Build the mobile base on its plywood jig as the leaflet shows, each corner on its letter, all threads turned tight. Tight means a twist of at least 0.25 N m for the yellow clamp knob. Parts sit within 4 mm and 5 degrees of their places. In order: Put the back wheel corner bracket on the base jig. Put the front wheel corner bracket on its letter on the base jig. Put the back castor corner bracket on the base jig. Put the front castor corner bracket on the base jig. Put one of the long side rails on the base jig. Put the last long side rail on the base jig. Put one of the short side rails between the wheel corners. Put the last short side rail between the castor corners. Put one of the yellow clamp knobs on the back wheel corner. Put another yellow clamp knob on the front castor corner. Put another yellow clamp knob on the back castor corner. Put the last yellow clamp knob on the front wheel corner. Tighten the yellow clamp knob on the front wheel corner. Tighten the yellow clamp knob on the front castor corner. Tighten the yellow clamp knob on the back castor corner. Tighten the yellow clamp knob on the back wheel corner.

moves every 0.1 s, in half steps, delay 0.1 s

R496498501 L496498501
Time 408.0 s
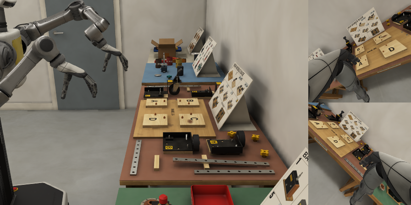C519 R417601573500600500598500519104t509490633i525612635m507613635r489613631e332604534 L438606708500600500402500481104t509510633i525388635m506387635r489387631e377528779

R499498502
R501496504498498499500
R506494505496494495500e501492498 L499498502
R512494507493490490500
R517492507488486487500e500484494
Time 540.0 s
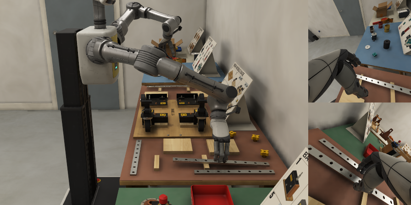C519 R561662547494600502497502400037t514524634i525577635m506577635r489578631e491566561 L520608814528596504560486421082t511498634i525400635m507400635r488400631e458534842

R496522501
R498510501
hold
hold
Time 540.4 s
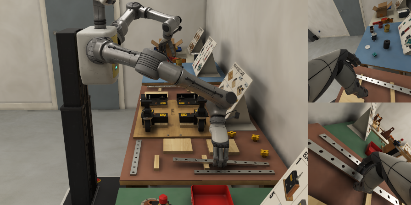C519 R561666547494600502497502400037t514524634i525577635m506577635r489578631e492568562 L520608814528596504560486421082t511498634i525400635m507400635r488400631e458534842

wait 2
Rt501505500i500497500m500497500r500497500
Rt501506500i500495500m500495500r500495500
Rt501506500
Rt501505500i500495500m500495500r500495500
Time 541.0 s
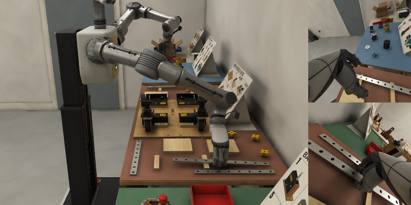C519 R561666547494600502497502400029t515529634i525574635m506574635r489574631e492568562 L520608814528596504560486421082t511498634i525400635m507400635r488400631e458534842

Rt501504500i500495500m500495500r500496500
Rt500499500i500495500m500495500r500496500
Rt500501500i500499500m501500500r500495500
Rt501511497i499496499m500498499r500495500
Rt502522493i499492497m500497498
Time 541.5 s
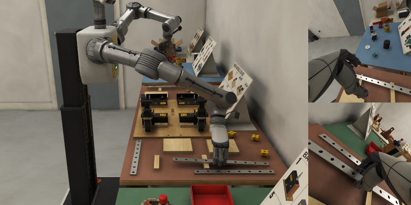C519 R561666547494600502497502400023t515530635i525569636m506569636r489569631e492568562 L520608814528596504560486421082t511498634i525400635m507400635r488400631e458534842

Rt503528490i498488496m499493497r500496499
R498494499t503526491r500495498
R498488499t502525491i498487496
R498478499t502525491
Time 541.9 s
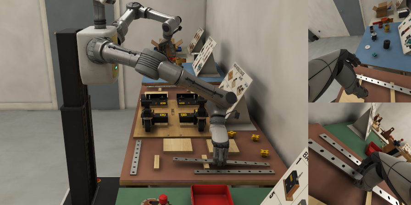C519 R561666547494600502497502400020t516533634i524569635m506569635r489568632e492568562 L520608814528596504560486421082t511498634i525400635m507400635r488400631e458534842

R498464501t502525491
R498460501t502525491i499486495
R499462502t502525491r500496499
R499474502t502525491
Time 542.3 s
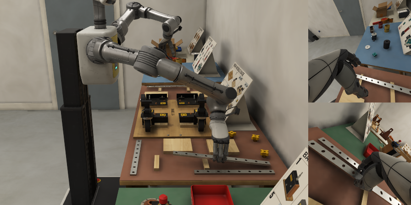C519 R561661547494600502497502400020t516533634i524569635m506569635r489568631e490565561 L520608814528596504560486421082t511498634i525400635m507400635r488400631e458534842

Rt502525491
R498492501t502525491
Rt502525491
Rt501525491
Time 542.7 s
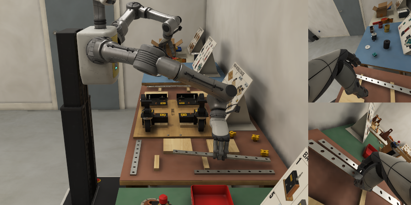C519 R561659547494600502497502400020t516533634i525569635m506569635r489568632e490563560 L520608814528596504560486421082t511498634i525400635m507400635r488400631e458534842

Rt501525491r500495498
Rt501525491
Rt501525491
Rt501525491r500496499
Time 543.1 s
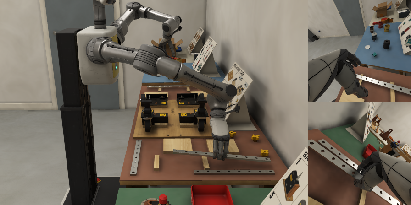C519 R561659547494600502497502400020t516533634i524569635m506569635r489568631e490563560 L520608814528596504560486421082t511498634i525400635m507400635r488400631e458534842

R496488501t501525491
R496474501t501525491
R499450502t501525491
R499422502t501525491
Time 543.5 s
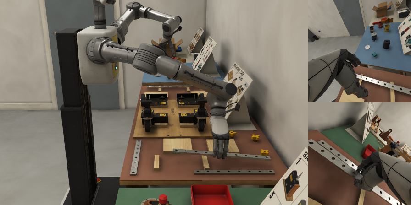C519 R561656547494600502497502400020t516533634i524569635m506569635r489568631e489562560 L520608814528596504560486421082t511498634i525400635m507400635r488400631e458534842

R498400501t501525491
R496386501t500525491r500495498
R497380505500498500500t500525491
R497378509t500525491e485446500
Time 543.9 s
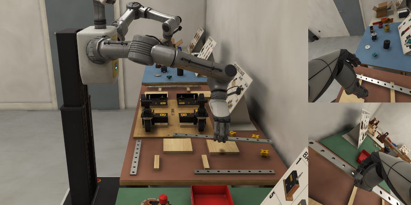C519 R561633547495600502498502400020t516533634i524569635m506569635r488568631e483551557 L520608814528596504560486421082t511498634i525400635m507400635r488400631e458534842

R498382521500494500500t500525491r500496499e486448502
R497388539500488500500t500525491e486456502
R496400562502480499500t500525491e489460503
R493418581502476499500t500525491e491468505
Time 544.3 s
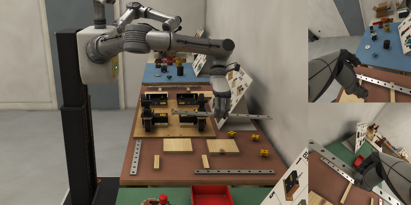C519 R561613553495600501504502400020t516533634i525569635m506569635r488568631e480543557 L520608814528596504560486421082t511498634i525400635m507400635r488400631e458534842

R492440598502470499500t500525491e501472510
R491460609502466499500t500525491r500495498
R493478615501464498500t499525491
R492488617501464498500t499525491
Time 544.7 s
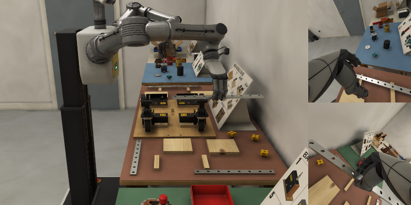C519 R560603573495600501526502403020t516533634i524569635m506569635r488568631e478536558 L520608814528596504560486421082t511498634i525400635m507400635r488400631e458534842

R491494616502464499500t499525491r500496499
R492496617504464499500t499525491
R492496617504464499500t499525491
R491496616502464499500t499524491e538492530
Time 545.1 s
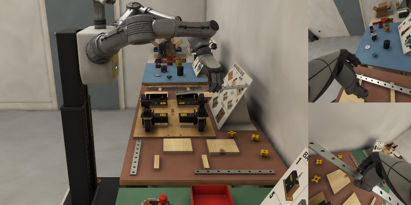C519 R559603597497600501550503413020t516533634i524569635m506569635r488568631e483535561 L520608814528596504560486421082t511498634i525400635m507400635r488400631e458534842

R491496616502464499500t499524491e542490535
R491496616502464499500t499524491m501494498r501495498e543492537
R491496616503464497500t498524491e547498544
R491494616503464497500t498524491e546494547
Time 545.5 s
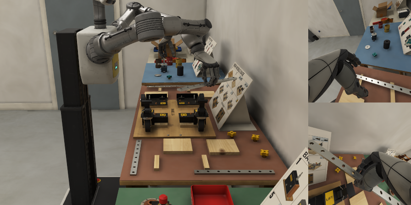C519 R558603624497600501573502431020t516533634i525569635m507569635r489568631e493533570 L520608814528596504560486421082t511498634i525400635m507400635r488400631e458534842

R491494616502464499500t498524492
R491494614502464499500t498524492i499487496
R491496614501464498500t498524492
R491496614501464498500t498525491r500496498
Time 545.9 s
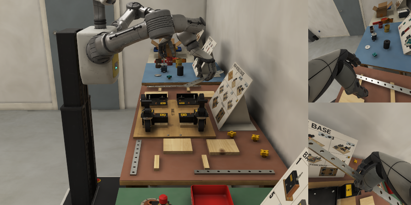C519 R557603645498600500586502449020t516533634i525569635m507569635r489568631e501532578 L520608814528596504560486421082t511498634i525400635m507400635r488400631e458534842

R491496614501464498500t498525491
R493496613501464498500t498525491
R492506611504464499500t498525491r500496499
R491518609502464499500t498525491m499494498
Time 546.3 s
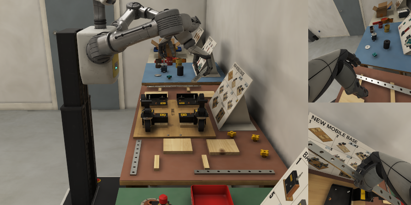C519 R556604672499600500597501476020t516533634i525569635m507569635r489568631e512533595 L520608814528596504560486421082t511498634i525400635m507400635r488400631e458534842

R491538601501466498500t498525491r500497499e540524569
R493560588501472498500t498524491r500496499e538538564
R493580567502478499500t498524492e534552557
R495596545502484499500t498524492e529564541
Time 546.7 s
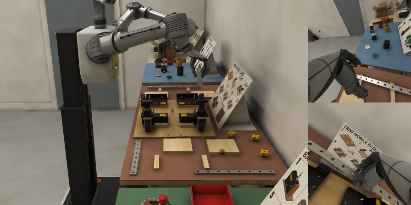C519 R555614690499600500600501495020t516533634i525569635m507569635r489569631e519537606 L520608814528596503560485421082t511498634i525400635m507400635r488400631e458534842

R497604526504490499500t498524492e523568528
R497610509t498524492
R498608501t498524492
R499602496499500498500t498524492
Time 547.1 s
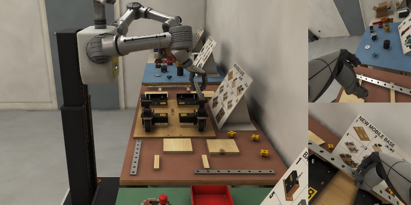C519 R555636696499600501600501502020t516533634i525569635m507569635r489569631e524550613 L520608814528596503560485421082t511498634i525400635m507400635r488400631e458534842

R499584496t498524492
R496558495t498524491
R497530497t498524491
R497510497t498524491
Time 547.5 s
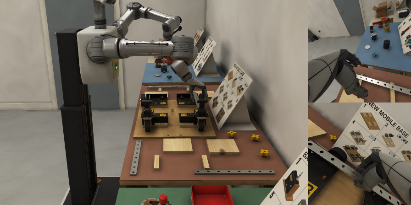C519 R555652696500600500600500502020t516533634i525569635m507569635r489568631e526562616 L520608814528596503560485421082t511498634i525400635m507400635r488400631e458534842

R499498496t498524492
R499494496t498524492r500495498
Rt498524492
Rt498524491
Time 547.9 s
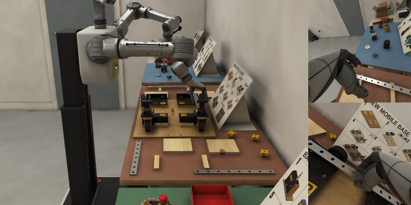C519 R555653695500600500600500502020t516533634i525569635m507569635r489568631e526564616 L520608814528596503560485421082t511498634i525400635m507400635r488400631e458534842

Rt498524491r500496499
Rt498524491
Rt497524492
Rt497524492
Rt497524492
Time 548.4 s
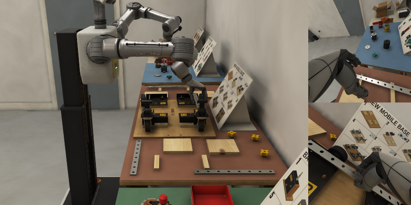C519 R555653695500600500600500502020t516533634i525569635m507569635r489568631e526564616 L520608814528596503560485421082t511498634i525400635m507400635r488400631e458534842

Rt497524491
Rt497524491
R497494497t497524491
Rt497524492
Rt497524492
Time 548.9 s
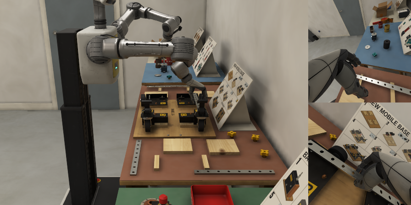C519 R555653695500600500600500502020t516533634i525569635m507569635r489568631e526564616 L520608814528596503560485421082t511498634i525400635m507400635r488400631e458534842

Rt497524492
Rt497524491
Rt497524491
R497494497502500501500t497524491
R497496497505502503500t497524492
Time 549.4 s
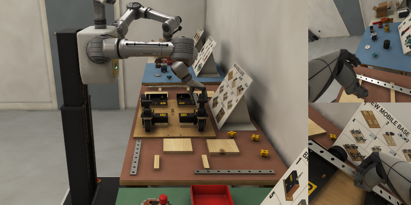C519 R555653695500600501600500502020t516533634i525569635m507569635r489568631e526564615 L520608814528596503560485421082t511498634i525400635m507400635r488400631e458534842

R496500495505502503500t497524492
R496506495505502503500t497524492
R497512497t497524491
R498516499t497524491
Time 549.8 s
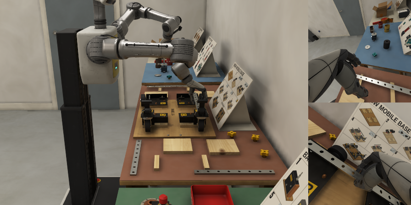C519 R555655695498600504600502501020t516533634i525569635m507569635r489568631e525565614 L520608814528596503560485421082t511498634i525400635m507400635r488400631e458534842

R498516499t497524491
R498516499t497524492
R498516499t497524492
R498512499t497524492
